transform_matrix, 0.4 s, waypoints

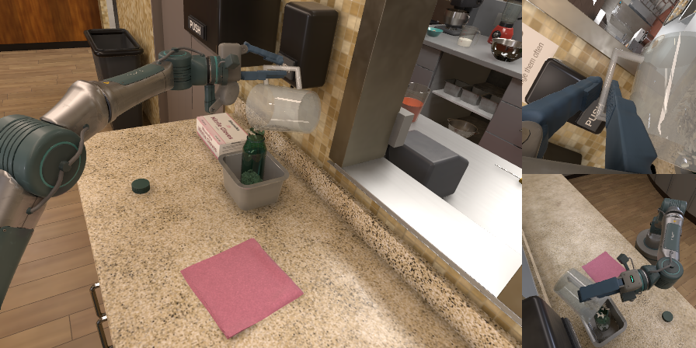R 782 348 378, 96 -27 1, -7 -29 -95, 12. Camera 304 -372 668, 44 69 -57, 87 -48 9
matrix: -0.257 -0.074 0.964 0.782 -0.919 -0.291 -0.267 0.348 0.300 -0.954 0.007 0.378; gripper: 0.012

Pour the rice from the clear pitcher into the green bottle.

matrix: -0.237 0.111 0.965 0.757 -0.954 -0.215 -0.209 0.333 0.184 -0.970 0.156 0.383; gripper: 0.000
